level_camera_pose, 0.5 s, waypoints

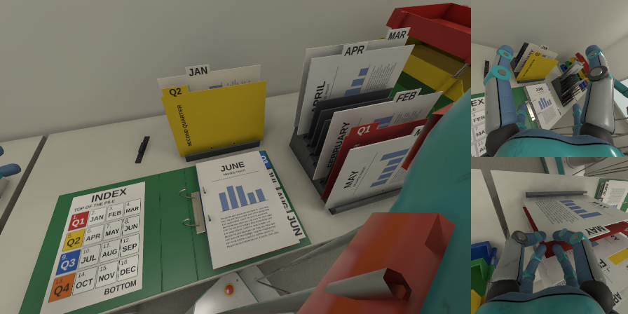R 516 267 313, -41 91 -11, -81 -30 51, 19, tips 0 -16 123, 16 0 123, 0 16 123, -16 0 123. L -310 140 154, 52 18 84, 9 -98 16, 126, tips 0 73 123, 73 0 123, 0 -73 123, -73 0 123. Base. Head -40 52. Camera 1215, 0 79 62, 100 0 0
R629567328459591489419470551019t500500500i500500500m500500500r500500500 L423535288552518584509402516126t500500500i500500500m500500500r500500500 B500500500 E500500

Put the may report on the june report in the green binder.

R627573327459591489419470551019t500501500m500499500
